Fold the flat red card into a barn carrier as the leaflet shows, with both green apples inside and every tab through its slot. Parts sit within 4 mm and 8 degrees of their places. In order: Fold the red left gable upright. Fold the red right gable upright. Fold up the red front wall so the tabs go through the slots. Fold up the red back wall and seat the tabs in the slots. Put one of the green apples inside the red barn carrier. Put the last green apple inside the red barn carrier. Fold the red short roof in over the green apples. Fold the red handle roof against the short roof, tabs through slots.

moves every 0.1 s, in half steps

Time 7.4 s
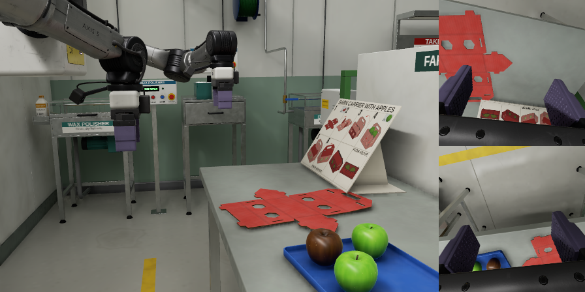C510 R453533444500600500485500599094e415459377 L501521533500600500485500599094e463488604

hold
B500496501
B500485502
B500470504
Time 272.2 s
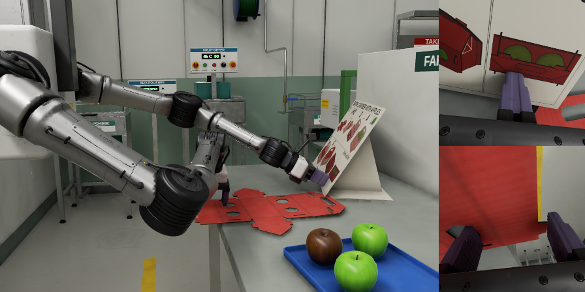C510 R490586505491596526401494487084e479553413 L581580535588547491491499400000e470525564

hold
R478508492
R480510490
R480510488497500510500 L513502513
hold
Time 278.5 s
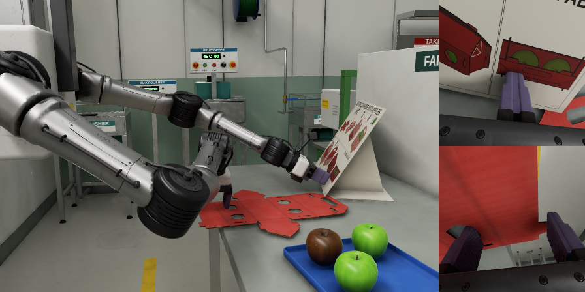C510 R491586499489596525402494480083e480551407 L583579537588547491491499400000e470525563

hold
hold
hold
hold
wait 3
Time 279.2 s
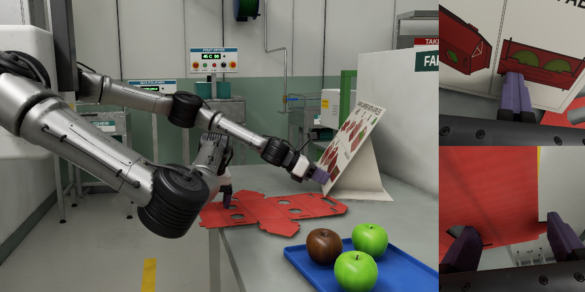C510 R491586499489596525402494480083e480551407 L583579538588546491491499400000e470525563

R484510490
R483510488
R484510487495502509500 L507506509
R486510486
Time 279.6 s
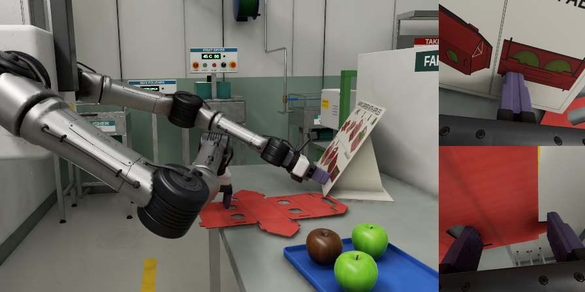C510 R491586499489596526402494480083e480551407 L583579538588546491491499400000e470525563

R486510486
R485510484
R486510483495504507500 L507506509
R486510483496502508500
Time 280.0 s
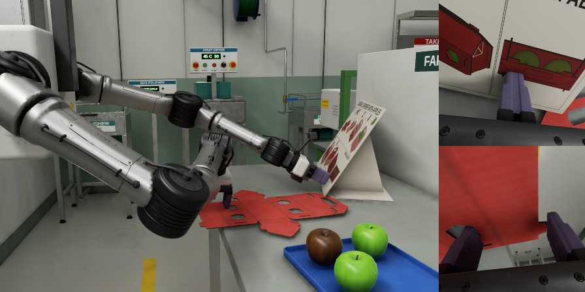C510 R491586498488596525402494479083e480551406 L583579538588546491491499400000e470525563

R486510483
R486510483 L507504509
hold
R488512484 L507506509
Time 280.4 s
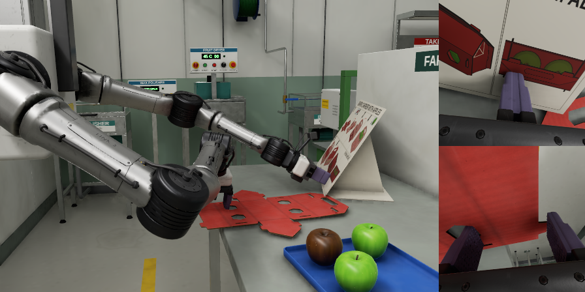C510 R491586497488596526403494478083e479551406 L583579538588546491491499400000e470525563

R488512484493502508500 L507506509
R488512481
L507506509
R488512481
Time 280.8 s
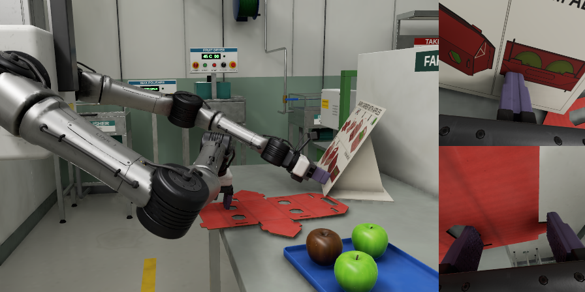C510 R491586497488596525403494477083e480551405 L583579538588546491491499400000e470525563

R488512481 L509506508
R488512481
hold
hold
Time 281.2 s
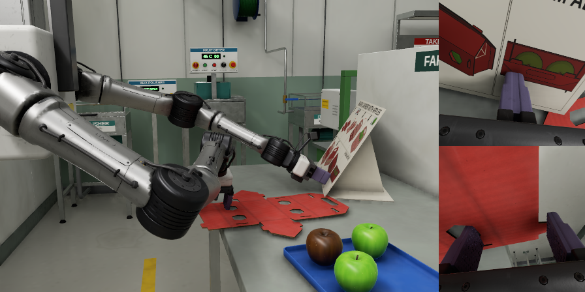C510 R492586496488596525403494477083e479550405 L583579538588546491491499400000e470525562

R488512484
hold
hold
L506504508
hold
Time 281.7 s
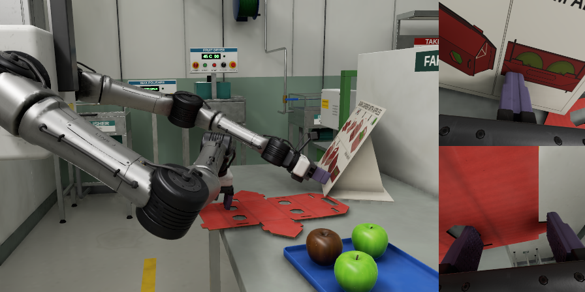C510 R492586496488596525403494477083e479550405 L583579538588546491491499400000e470525563

hold
hold
hold
hold
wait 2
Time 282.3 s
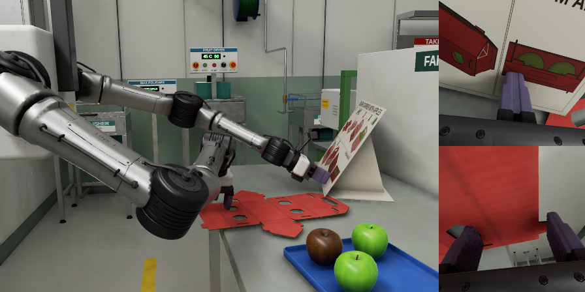C510 R492586496488596525403494477083e479550405 L583579539588546491491499400000e470525563

hold
hold
hold
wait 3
R488512484
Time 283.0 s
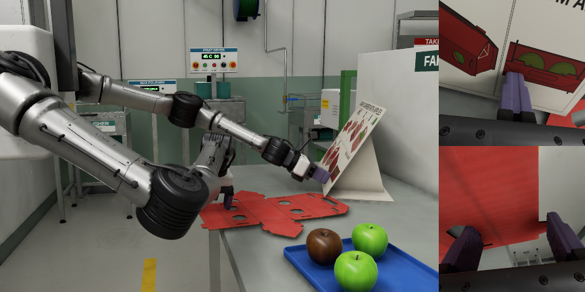C510 R492586496488596525403494477083e479550404 L584579539588546492491499400000e470525562

R488510484496502508500
R489510483 L505506506
R489512483
R489512483
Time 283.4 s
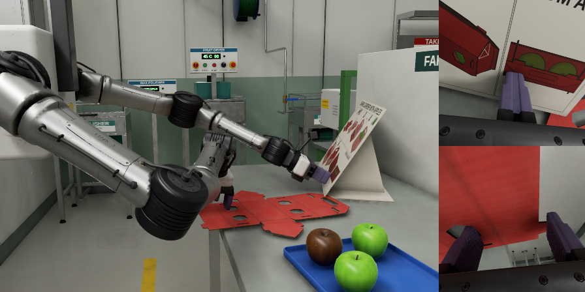C510 R492586496487596526403494476082e479550404 L584579539588546491491499400000e470525562

R491512482492504506500
R490512480
R491512479 L505506506
hold
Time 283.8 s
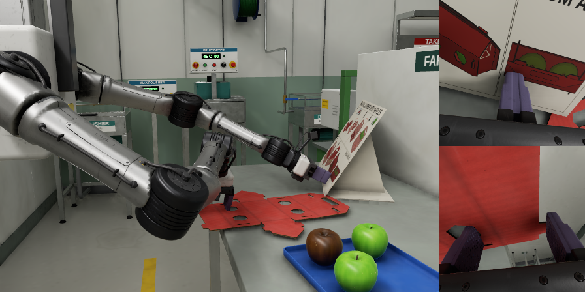C510 R492586495487596525403494475082e479550404 L584579539588546491491499400000e470525562

R492512481
R492512481495504507500
R492512481
R492512481 L505506506
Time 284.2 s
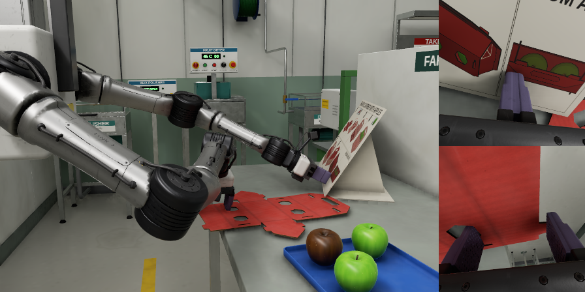C510 R492586494487596525403494474082e479550403 L584579539588546492491499400000e470525562

R492512481493504508500
R492512481
R494512479
R494512479
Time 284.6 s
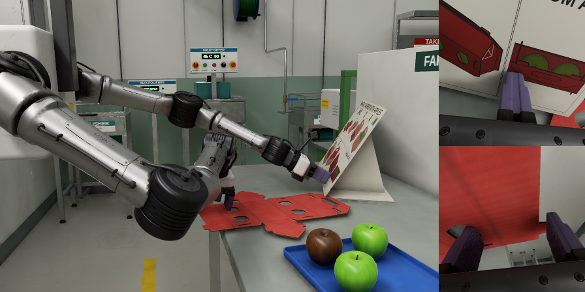C510 R492586494487596525404494474082e479550402 L584579540588546492491499400000e470525562

R494512479
R492512481
hold
L504506505
hold
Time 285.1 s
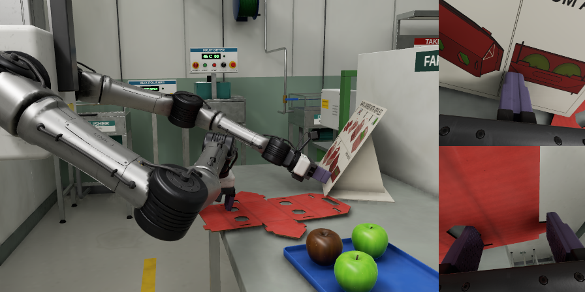C510 R493586493487596525404494474082e479550402 L584579540588546492491499400000e470525562

R492512483495504507500
hold
hold
hold
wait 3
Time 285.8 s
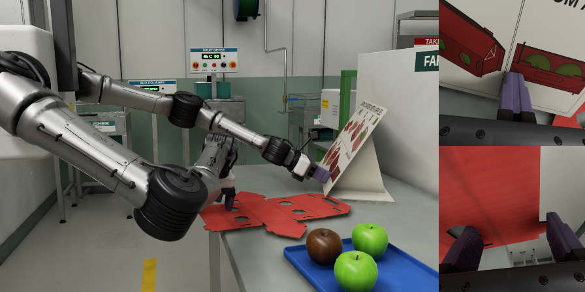C510 R493586493487596525404494474082e479550402 L584579540588546492491499400000e470525562

hold
hold
hold
hold
hold
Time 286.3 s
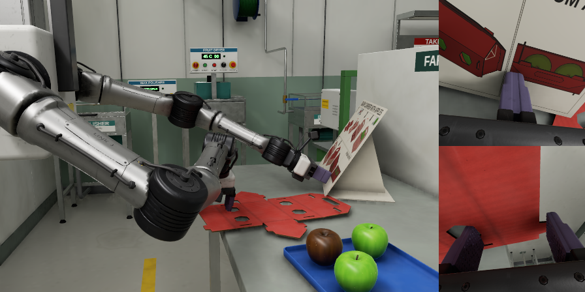C510 R493586493487596525404494474082e479550402 L584579540589546492491499400000e470525562

hold
hold
hold
R490512485
R492512483
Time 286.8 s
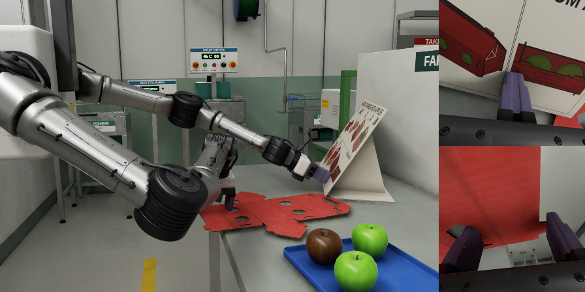C510 R493586493487596525404494474082e479550402 L584579540589546492491499400000e470525562

R492512481 L502508503
hold
R494512479492504506500 L502506503
R494512479492504506500
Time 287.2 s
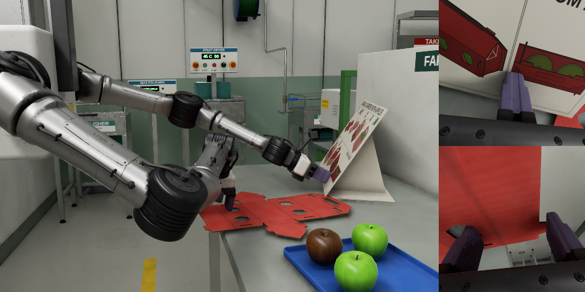C510 R493586492486596525404494473082e479550401 L584579540589546492491499400000e470525562

R495512478
L502506503
R495512478
L502506503
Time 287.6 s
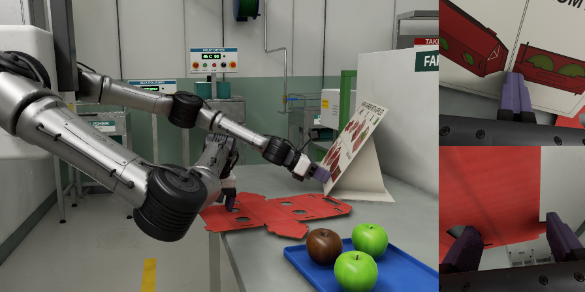C510 R493586492486596525404494473082e479550401 L584579540589546492491499400000e471525561

R495512478495504507500
L504506505
R497512480
R497512480492504506500
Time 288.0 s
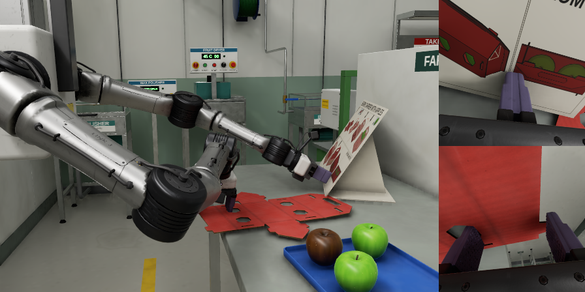C510 R493586491486596525404493471081e479550400 L585579541589546492491499400000e471525561

R495512478
R497512477 L502506503
hold
R498512478 L502506503
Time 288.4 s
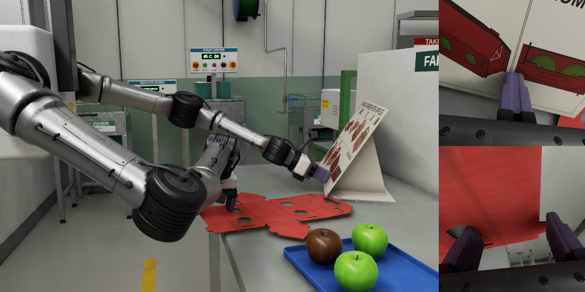C510 R494586490486596525405493471081e479549399 L585579541589546492491499400000e471525561

R497512480
L502506503
hold
hold
hold
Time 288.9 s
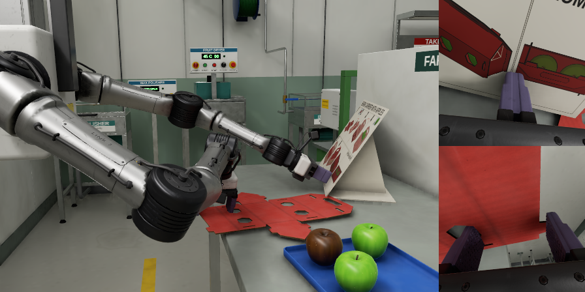C510 R494586490486596525404493471081e479549399 L585579541589546492491499400000e471525561

hold
hold
hold
hold
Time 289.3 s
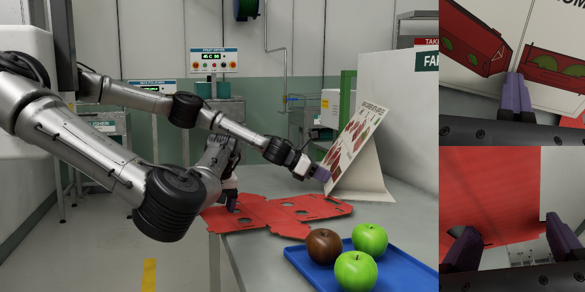C510 R494586490486596524404493471081e479549399 L585579541589546492491499400000e471525561

hold
hold
hold
hold
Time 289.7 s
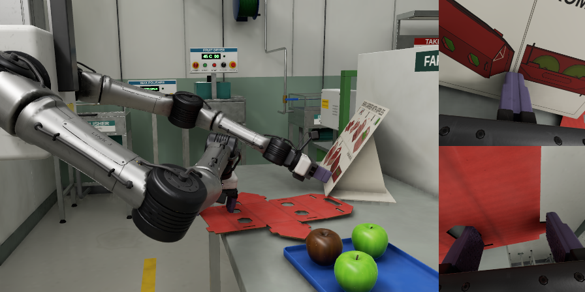C510 R494586490486596524404493472081e479549399 L585579541589546492491500400000e471525561

hold
hold
hold
hold
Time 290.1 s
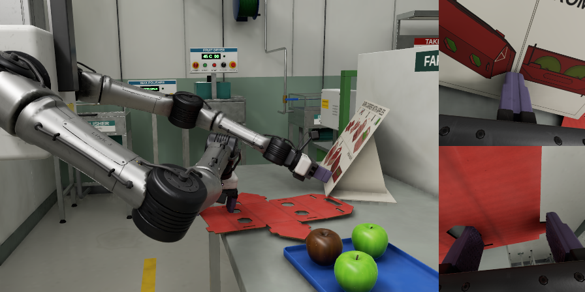C510 R494586490486596524404493472081e479549399 L585579541589545492492500400000e471525561

hold
hold
hold
hold
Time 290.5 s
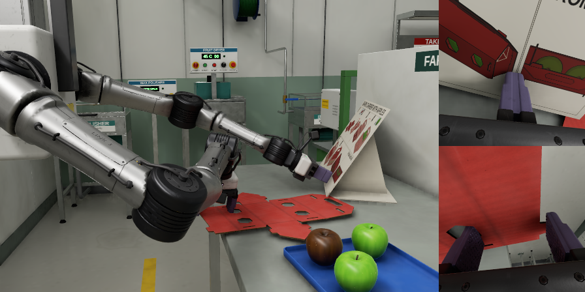C510 R494586489486596524404493472081e479549399 L585579541589545493492500400000e471525561

hold
hold
hold
hold
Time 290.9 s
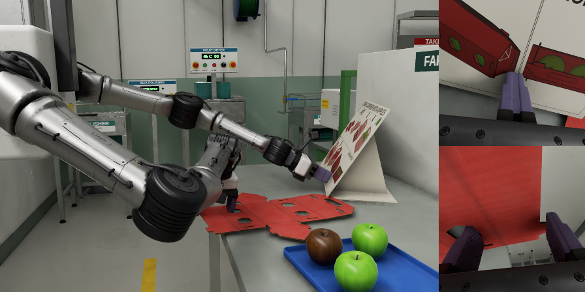C510 R494586489486596524404493472081e479549399 L585579542589545493492500400000e471526561

hold
hold
hold
hold
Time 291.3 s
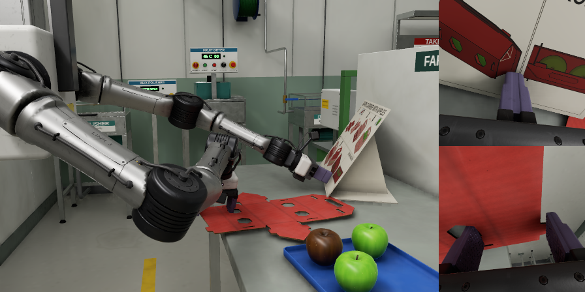C510 R494586489486596524404493472081e479549399 L585579542589545493492500400000e471526560

hold
hold
hold
hold
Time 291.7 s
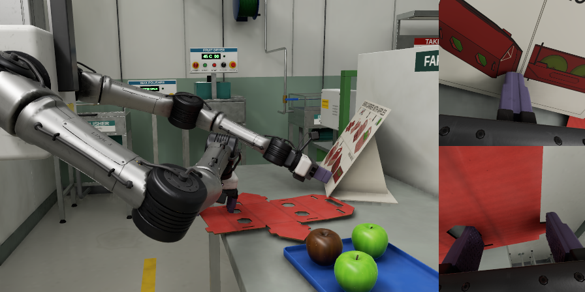C510 R494586489486596524404493472081e479549399 L585579542589545493492500400000e471526560

hold
hold
hold
hold
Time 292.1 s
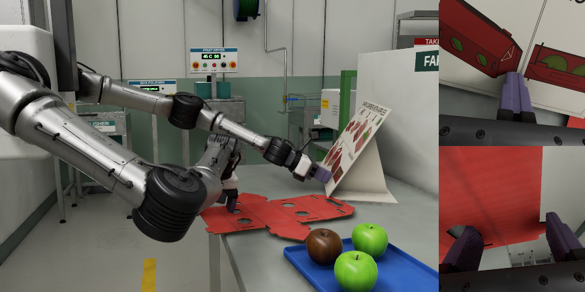C510 R494586489486596524404493472081e479549399 L585579542589545493492500400000e471526560

hold
hold
hold
hold
